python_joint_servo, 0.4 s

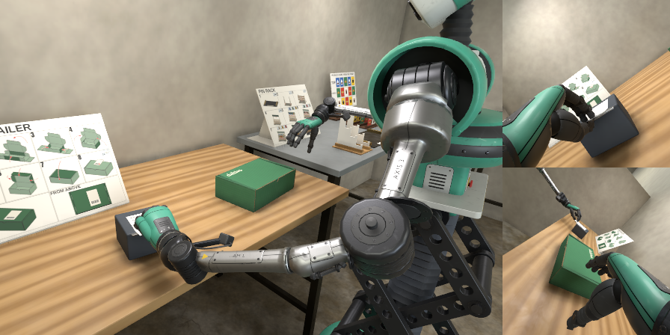R joints 27 51 -23 83 -68 74 102, 475 -242 915, 7 38 -92, 17 91 38, 95, tips 15 -8 124, 21 102 125, 4 102 125, -13 102 122, -28 100 105. L joints -13 50 6 77 -16 35 63, 488 464 864, 70 -24 -67, -64 21 -74, 0, tips 15 -41 124, 24 -55 125, 6 -56 124, -10 -41 62, -21 -40 56. Torso joints 308. Base. Camera -82 905 1308, 53 -77 -36, -81 -59 6
right.servo_j([0.479, 0.885, -0.400, 1.454, -1.192, 1.299, 1.773])
right.gripper.move(0.095)
right.move_thumb(0.015, -0.008, 0.124)
right.move_index(0.021, 0.102, 0.125)
right.move_middle(0.004, 0.102, 0.125)
right.move_ring(-0.013, 0.102, 0.122)
right.move_little(-0.028, 0.100, 0.105)
left.servo_j([-0.229, 0.872, 0.110, 1.348, -0.281, 0.618, 1.097])
left.gripper.move(0.000)
left.move_thumb(0.015, -0.041, 0.124)
left.move_index(0.024, -0.055, 0.125)
left.move_middle(0.006, -0.056, 0.124)
left.move_ring(-0.010, -0.041, 0.062)
left.move_little(-0.021, -0.040, 0.056)
torso.move(0.308)
base.move(0.000, 0.000, 0.000)

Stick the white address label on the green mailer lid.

right.servo_j([0.482, 0.883, -0.401, 1.452, -1.193, 1.300, 1.773])
right.move_little(-0.028, 0.102, 0.103)
left.servo_j([-0.220, 0.877, 0.101, 1.344, -0.284, 0.612, 1.102])
left.move_thumb(0.017, -0.054, 0.118)
left.move_index(0.022, -0.045, 0.121)
left.move_middle(0.006, -0.049, 0.121)
left.move_ring(-0.010, -0.041, 0.061)
left.move_little(-0.021, -0.039, 0.056)
